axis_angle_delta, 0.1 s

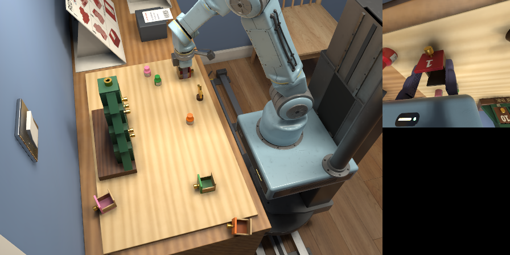R 347 -249 835, 0 0 -100, 0 100 0, 48. Camera 552 618 1678, -16 -59 -79, -97 25 0

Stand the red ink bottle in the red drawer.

position: 0.0 0.3 0.3; gripper: 5.4
